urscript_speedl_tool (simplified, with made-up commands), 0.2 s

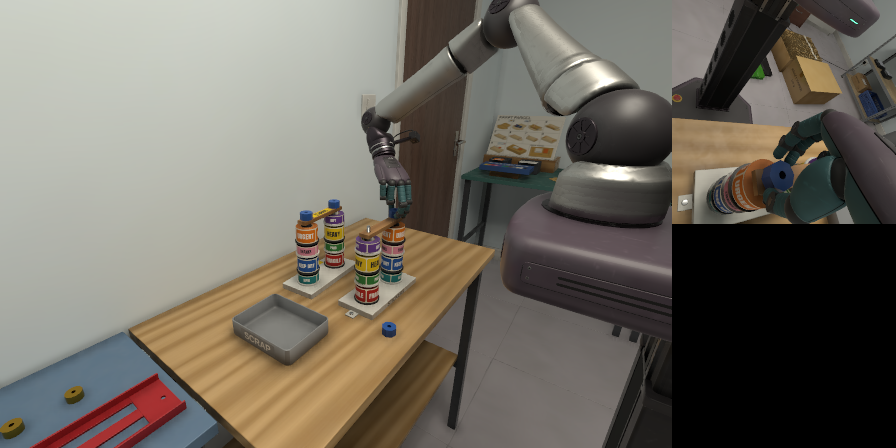R 150 271 819, -1 100 -1, 30 0 -95, 32, tips 16 23 124, 23 70 126, 6 70 125, -10 40 66, -21 39 60. Base. Camera 1283, 0 35 94, 100 0 0

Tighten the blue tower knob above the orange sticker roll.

speedl(in_tool([-0.002, -0.002, -0.001, 0.02, -0.03, -0.22]), a=5)
rq_move(181)
set_thumb([-0.004, -0.015, 0.000])
set_index([0.000, -0.019, 0.000])
set_middle([0.000, -0.019, 0.000])
set_ring([0.000, 0.000, 0.000])
set_little([0.000, 0.000, 0.000])
set_base([0.000, 0.000, 0.00])
